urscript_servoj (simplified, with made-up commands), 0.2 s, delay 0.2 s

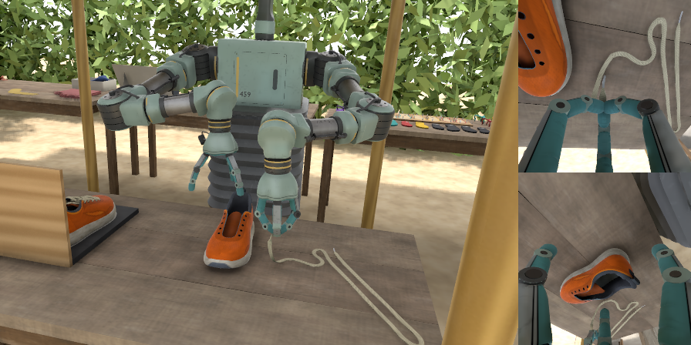R joints 70 26 -80 127 114 -122 32, 372 -57 127, 6 7 -100, -31 95 5, 142, tips 0 -82 146, 71 41 147, -71 41 146. L joints 75 21 -82 80 108 -111 37, 570 118 94, 4 6 -100, -56 83 3, 0, tips 0 6 135, 7 -4 134, -6 -4 135. Torso joints 392. Base. Camera 1448 172 535, -94 -11 -32, -13 99 5
right: servoj([1.2179, 0.4482, -1.3890, 2.2154, 1.9902, -2.1302, 0.5533])
right: rq_move(0)
right: set_thumb([0.000, -0.082, 0.146])
right: set_index([0.071, 0.041, 0.147])
right: set_middle([-0.071, 0.041, 0.146])
left: servoj([1.3133, 0.3723, -1.4391, 1.3920, 1.8828, -1.9388, 0.6519])
left: rq_move(255)
left: set_thumb([0.000, 0.006, 0.135])
left: set_index([0.007, -0.004, 0.134])
left: set_middle([-0.006, -0.004, 0.135])
set_torso([0.392])
set_base([0.000, 0.000, 0.0000])

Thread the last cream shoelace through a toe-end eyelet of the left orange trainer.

right: set_thumb([0.000, -0.083, 0.147])
right: set_index([0.071, 0.042, 0.147])
right: set_middle([-0.071, 0.042, 0.147])
left: servoj([1.3889, 0.2745, -1.5722, 1.4094, 1.9102, -1.8669, 1.4744])
left: set_thumb([0.000, -0.001, 0.130])
left: set_index([-0.002, 0.001, 0.128])
left: set_middle([0.002, 0.002, 0.128])
set_base([0.000, 0.000, -0.0001])
